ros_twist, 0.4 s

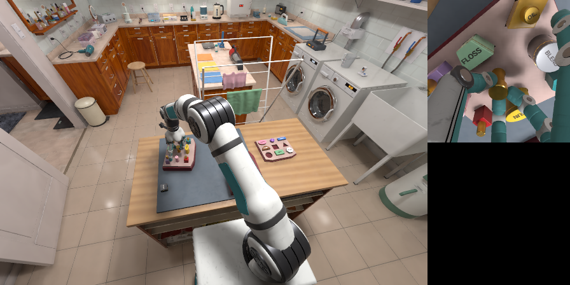R 649 263 108, -1 0 -100, -17 -99 0, 18, tips 0 -17 146, 90 -29 145, 10 14 146, -10 14 146, -89 -29 145. Base. Camera 20 174 839, 64 -13 -76, -19 -98 0

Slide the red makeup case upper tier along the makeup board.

twist: {linear: {x: 0.069, y: -0.064, z: 0.000}, angular: {x: 0.00, y: 0.00, z: -0.20}}
gripper: {position: 0.003}
thumb: {thumb_x: 0.000, thumb_y: 0.005, thumb_z: -0.008}
index: {index_x: 0.000, index_y: 0.000, index_z: 0.000}
middle: {middle_x: -0.003, middle_y: -0.005, middle_z: -0.005}
ring: {ring_x: 0.005, ring_y: -0.005, ring_z: -0.005}
little: {little_x: 0.000, little_y: 0.000, little_z: 0.000}
cmd_vel: {linear: {x: 0.000, y: 0.000}, angular: {z: 0.000}}
